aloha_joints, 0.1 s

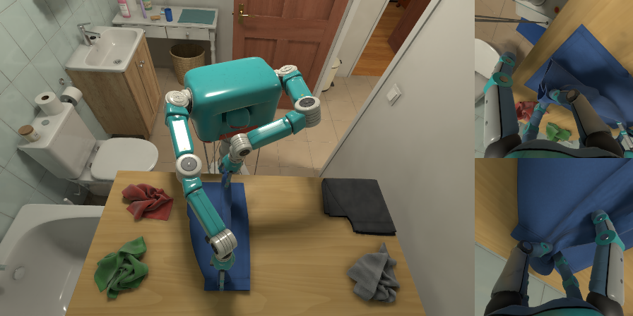R joints 82 26 -79 24 88 -73 -52, 676 -293 896, 17 -8 -98, 41 91 0, 0, tips 0 -11 120, 75 0 122, 0 2 123, -75 0 122. L joints 109 10 -88 85 -68 61 157, 330 -148 988, -10 -23 -97, 39 89 -25, 0, tips 0 -1 120, 75 0 122, 0 -14 121, -75 0 122. Torso joints 450. Base. Camera 826 -339 1881, -51 25 -82, 37 93 4
[1.901, 0.180, -1.528, 1.481, -1.181, 1.068, 2.744, 0.00, 0.000, -0.001, 0.120, 0.075, 0.000, 0.122, 0.000, -0.014, 0.121, -0.075, 0.000, 0.122, 1.432, 0.462, -1.386, 0.416, 1.536, -1.272, -0.907, 0.00, 0.000, -0.011, 0.120, 0.075, 0.000, 0.122, 0.000, 0.002, 0.123, -0.075, 0.000, 0.122, 0.450, 0.000, 0.000, 0.000]

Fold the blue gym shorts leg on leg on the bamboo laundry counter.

[1.882, 0.137, -1.535, 1.448, -1.195, 1.038, 2.746, 0.00, 0.000, -0.027, 0.093, 0.075, 0.000, 0.122, 0.000, 0.026, 0.080, -0.074, 0.000, 0.122, 1.417, 0.457, -1.378, 0.383, 1.542, -1.275, -0.942, 0.00, 0.000, 0.018, 0.095, 0.075, 0.000, 0.121, 0.000, -0.038, 0.069, -0.076, 0.000, 0.122, 0.450, 0.000, 0.000, 0.000]
